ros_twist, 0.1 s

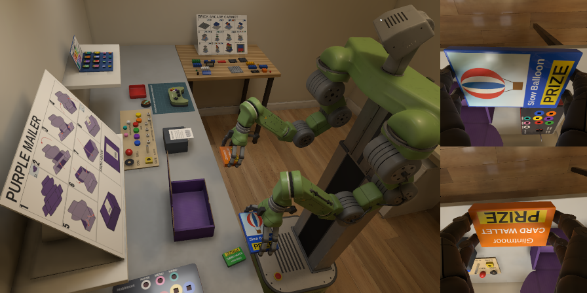R 425 -192 916, 21 0 -98, 1 100 0, 103, tips 19 -61 148, 18 58 147, -18 58 147, -18 -60 147. L 424 187 918, 21 0 -98, 0 100 0, 126, tips 18 80 142, 18 -83 141, -18 -82 141, -18 80 142. Base. Camera 752 622 1767, -23 -70 -68, -97 22 11

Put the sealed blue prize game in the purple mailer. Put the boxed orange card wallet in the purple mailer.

right_twist: {linear: {x: 0.000, y: 0.000, z: 0.000}, angular: {x: 0.00, y: 0.00, z: 0.00}}
right_gripper: {position: 0.088}
right_thumb: {thumb_x: 0.000, thumb_y: 0.000, thumb_z: 0.000}
right_index: {index_x: 0.000, index_y: 0.000, index_z: 0.000}
right_middle: {middle_x: 0.000, middle_y: 0.000, middle_z: 0.000}
right_ring: {ring_x: 0.000, ring_y: 0.000, ring_z: 0.000}
left_twist: {linear: {x: 0.000, y: 0.000, z: 0.000}, angular: {x: 0.00, y: 0.00, z: 0.00}}
left_gripper: {position: 0.126}
left_thumb: {thumb_x: 0.000, thumb_y: 0.000, thumb_z: 0.000}
left_index: {index_x: 0.000, index_y: 0.000, index_z: 0.000}
left_middle: {middle_x: 0.000, middle_y: 0.000, middle_z: 0.000}
left_ring: {ring_x: 0.000, ring_y: 0.000, ring_z: 0.000}
cmd_vel: {linear: {x: 0.000, y: 0.000}, angular: {z: 0.00}}
